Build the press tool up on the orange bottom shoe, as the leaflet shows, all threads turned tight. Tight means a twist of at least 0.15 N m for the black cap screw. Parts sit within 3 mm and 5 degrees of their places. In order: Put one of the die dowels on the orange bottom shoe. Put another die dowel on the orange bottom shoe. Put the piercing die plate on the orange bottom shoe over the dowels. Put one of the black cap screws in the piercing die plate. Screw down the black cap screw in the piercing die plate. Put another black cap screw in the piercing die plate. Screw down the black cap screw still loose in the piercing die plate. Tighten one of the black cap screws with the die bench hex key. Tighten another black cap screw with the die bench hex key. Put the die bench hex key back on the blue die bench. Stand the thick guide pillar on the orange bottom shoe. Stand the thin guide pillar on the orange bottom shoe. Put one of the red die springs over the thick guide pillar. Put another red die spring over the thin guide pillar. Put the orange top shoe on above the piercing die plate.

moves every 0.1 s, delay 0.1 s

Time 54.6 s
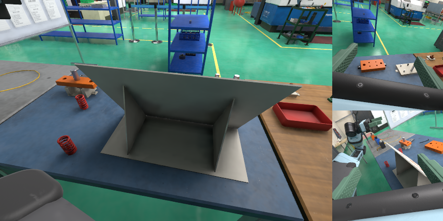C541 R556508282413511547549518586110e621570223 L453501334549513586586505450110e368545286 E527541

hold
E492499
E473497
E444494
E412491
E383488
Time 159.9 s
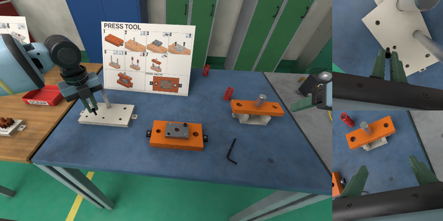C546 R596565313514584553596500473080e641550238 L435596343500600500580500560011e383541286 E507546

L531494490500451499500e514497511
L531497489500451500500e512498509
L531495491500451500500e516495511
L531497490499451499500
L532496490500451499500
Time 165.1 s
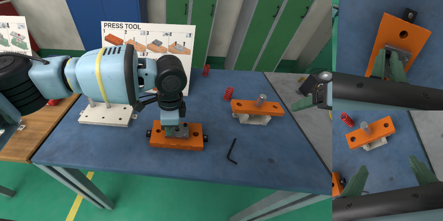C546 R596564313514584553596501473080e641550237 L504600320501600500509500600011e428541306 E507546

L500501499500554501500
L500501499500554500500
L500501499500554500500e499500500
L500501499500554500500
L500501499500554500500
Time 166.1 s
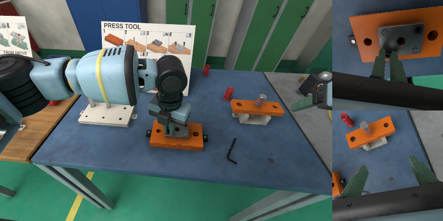C546 R596564313514584553596501473080e641550238 L504600321500600501586500449011e428542306 E507546

L500501500500512500500
hold
hold
L500501500500499500510
L500501500500499500509
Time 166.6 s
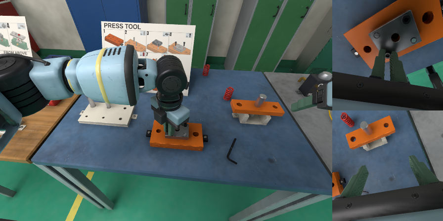C546 R596564313514584553596501473080e641550238 L504600321500600500568500426011e428541306 E507546

hold
hold
L500500500500496500500
L500500500500477500500
L500499500500458500500
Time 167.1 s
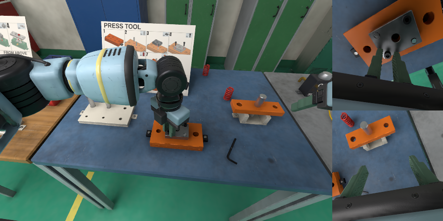C546 R596564313514584553596501473080e641550238 L504601321500600500570500428020e428541306 E507546

L500499500500448499500e500498500
L500499500499446499500
L500499500499446500500
L500499500500446500500e500498500
L500499500500446500500
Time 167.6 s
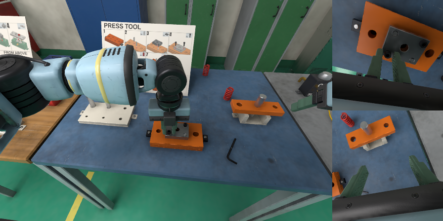C546 R596564313514584553596501473080e641550238 L504600321500600500599500511020e428542306 E507546

L500499500500446500500
L500500500499446500500e501498500
L500500500500446499500
L500500500500446500500
L500501500499446500500e500499500
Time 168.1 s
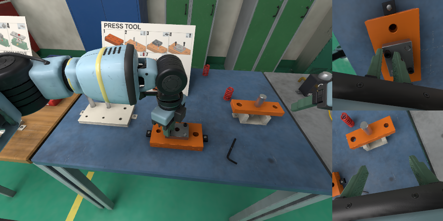C546 R596565313514584553596501473080e641550238 L504600321500600500544499590020e428541306 E507546

L501500500499446499500
L500499500500446500500
L500500500500446500500e500498500
L500500500500446500500
L500500500500446500500
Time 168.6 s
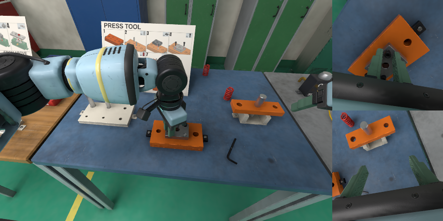C546 R596564313514584553596500473080e641550237 L504600321500600500448500585020e429540306 E507546

L500500500500446499500e500499500
L500500500499446499500
L500500500499447499500
L500501500500446500500e500498500
L500500500500446500500
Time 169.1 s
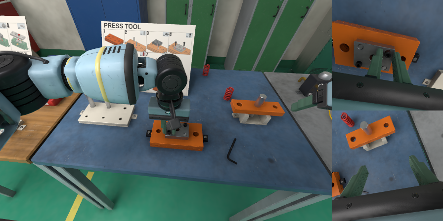C546 R596564313514584553596501473080e641550238 L504600321501600500401501511020e428540306 E507546

L500499500500446500500
L500500500499446499500e500498500
L500501500499446499500
L500500500500450500480
L500499500500468500500
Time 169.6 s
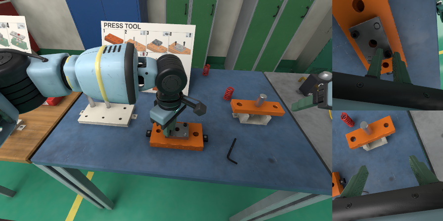C546 R596564313514584553596501473080e641550238 L504600320501600500445500416020e428539305 E507546

L500499500500488500500
L500500500
L500500500500504500500
L500500500500523500500
L500500500500543500500e501498500
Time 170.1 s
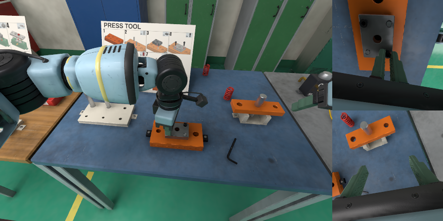C546 R596564313514584553596501473080e641550238 L504600320500600500469500405011e429539306 E507546

L500500500501552500500
L500500500501554500500
L500500500500554500500
L500500500500554501500e501499500
L500500500501554501500
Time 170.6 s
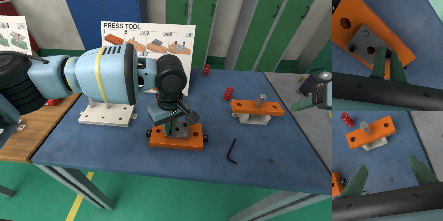C546 R596564313514584553596501473080e641550237 L504600320501600500406501465011e428540305 E507546

L500500500501554500500
L500500500500554500500e500500500
L500500500500554501500
L500500500500554501500
L500500500500554500500e500500500
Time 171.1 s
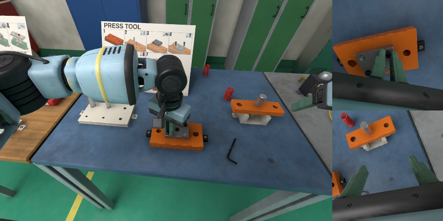C546 R596564313514584553596501473080e641550238 L504600320500600500421500561011e429540306 E507546

L500500500500554500500
L500500500501554500500
L500500500501554500500e500500500
L501500500500554500500
L501500500500554501500
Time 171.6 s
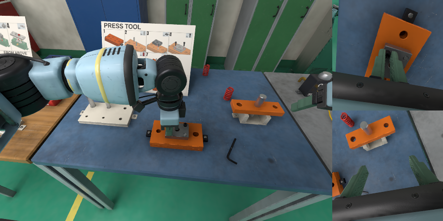C546 R596565313514584553596501473080e641550237 L504600321501600500509500600011e428541306 E507546

L500500500501554500500e499499500
L500500500501554500500
L500500500501554500500
L500500500500554500500
L500500499500554500500e500499500
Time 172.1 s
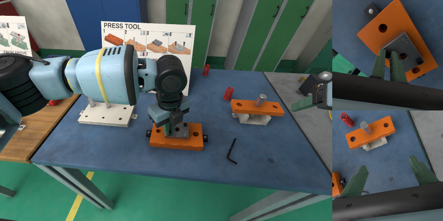C546 R596564313514584553596501473080e641550237 L504600321500600500589500545011e428541306 E507546

L500500499501554500500
L500500499501554500500
L500500500500554501500e501499500
L500500500500551501500
L500500500500532500500
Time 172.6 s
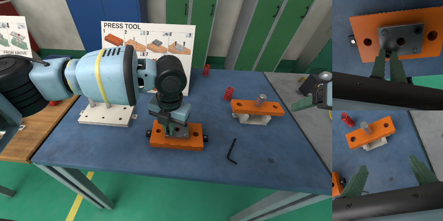C546 R596564313514584553596501473080e641550237 L504600321500600500586500449011e428541306 E507546

hold
L500500500500502500500
hold
hold
L500500500500499500510
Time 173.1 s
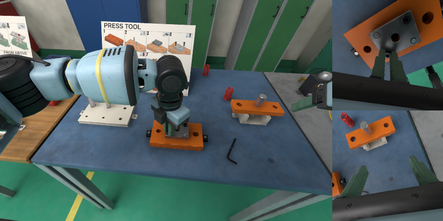C546 R596565313514584553596501473080e641550238 L504600321500600500568500427011e428542306 E507546

hold
L500500500500500500500
hold
L500500500500496500500
L500500500500478500500
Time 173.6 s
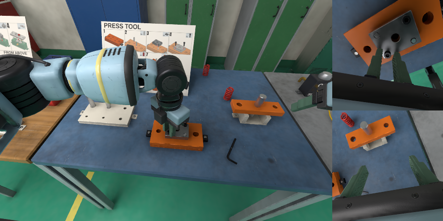C546 R596565313514584553596501473080e641550238 L504600321500600500568500427021e428542306 E507546

L500500500500458500500e500498500
L500500499500448500500
L500500499499446500500
L500500500499446499500e500498500
L500500501500446500500
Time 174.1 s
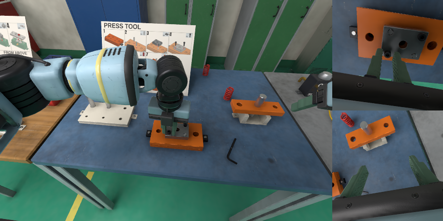C546 R596564313514584553596501473080e641550238 L504600320500600500600500491021e428542306 E507546

L500499500500446500500
L500500500500446500500
L500500500500446500500e500498500
L500500500500446500500
L500500500500446499500
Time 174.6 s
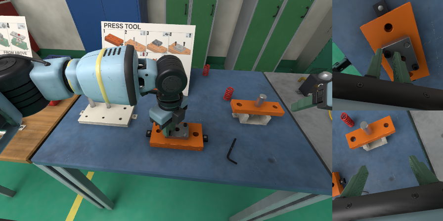C546 R596564313514584553596500473080e641550237 L504600320500600500561500579021e429541306 E507546

L500501500499446499500e500499500
L500500500499446500500
L500499500500446500500
L500500500500446500500e500499500
L500500500500445499500
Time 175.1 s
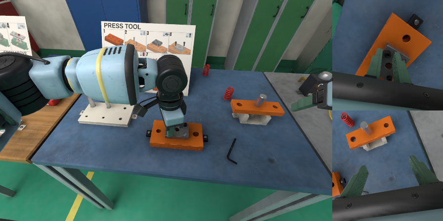C546 R596564313514584553596501473080e641550238 L504600320500600500466500594021e429541306 E507546

L500500500500446499500
L500501500499446500500e500499500
L500500500499446500500
L500500500500446500500
L500500500500446499500e500498500
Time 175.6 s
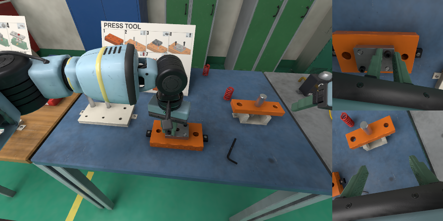C546 R596564313514584553596500473080e641550237 L504600320500600500402500521021e429540306 E507546

L500500500500446499500
L500500500500446500500
L500500500499446500500e501499500
L500500500499446499500
L500500500500450499479
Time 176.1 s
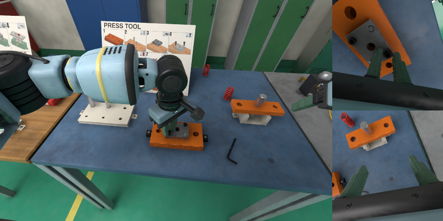C546 R596564313514584553596501473080e641550238 L504600320500600500430500429021e429540306 E507546

L500500500500468500500
hold
hold
L500500500500504500500
L500500500500522500500e500497500
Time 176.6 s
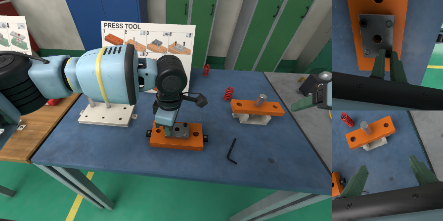C546 R596564313514584553596501473080e641550238 L504600321500600500471500404011e429540306 E507546

L500500500500543500500
L500500500501552500500
L500500500501553500500e500500500
L500500500500554500500
L500500500500554501500
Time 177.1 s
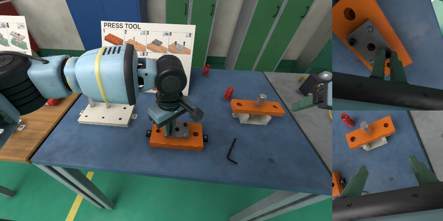C546 R596564313514584553596501473080e641550237 L504600320501600500415501447011e428540305 E507546

L500500500501554501500e501499500
L500500500501554500500
L500500500500554500500
L500500500500554501500e501500500
L500500500500554501500
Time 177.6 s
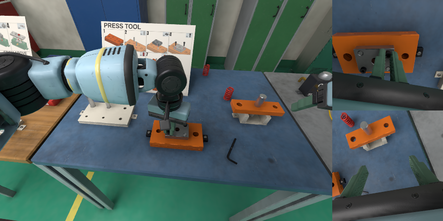C546 R596564313514584553596501473080e641550238 L504600321501600500410500544011e428541306 E507546

L500500500500554500500
L500500500500554500500e500500500
L500500500501554500500
L500500500501554500500
L500500500501554500500e500499500
